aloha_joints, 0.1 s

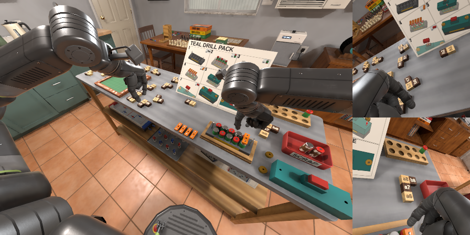R joints 116 22 -100 108 82 -111 138, 463 -110 77, 0 0 -100, 54 -84 0, 14, tips 14 27 124, 15 67 125, 6 44 75, -10 40 66, -22 39 60. L joints 125 69 -87 127 84 -87 58, 421 261 171, 0 0 -100, -100 1 0, 14, tips 15 -27 125, 15 -67 125, 6 -44 74, -10 -40 66, -21 -39 59. Torso joints 213. Base. Head 18 40. Camera 134 28 417, 64 24 -73, 31 -95 -4
[2.187, 1.201, -1.520, 2.216, 1.470, -1.526, 1.010, 0.15, 0.015, -0.027, 0.125, 0.015, -0.067, 0.125, 0.006, -0.044, 0.074, -0.010, -0.040, 0.066, -0.021, -0.039, 0.059, 2.033, 0.388, -1.740, 1.888, 1.440, -1.934, 2.405, 0.14, 0.014, 0.027, 0.124, 0.015, 0.067, 0.125, 0.006, 0.044, 0.075, -0.010, 0.040, 0.066, -0.022, 0.039, 0.060, 0.213, 0.000, 0.000, 0.000, 0.314, 0.700]

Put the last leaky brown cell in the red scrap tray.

[2.186, 1.200, -1.520, 2.215, 1.469, -1.525, 1.010, 0.15, 0.015, -0.027, 0.125, 0.015, -0.067, 0.125, 0.006, -0.043, 0.074, -0.010, -0.040, 0.066, -0.021, -0.039, 0.059, 2.028, 0.388, -1.743, 1.889, 1.434, -1.930, 2.407, 0.14, 0.015, 0.027, 0.124, 0.015, 0.067, 0.125, 0.006, 0.043, 0.075, -0.010, 0.040, 0.066, -0.021, 0.039, 0.060, 0.213, 0.000, 0.000, 0.000, 0.314, 0.700]
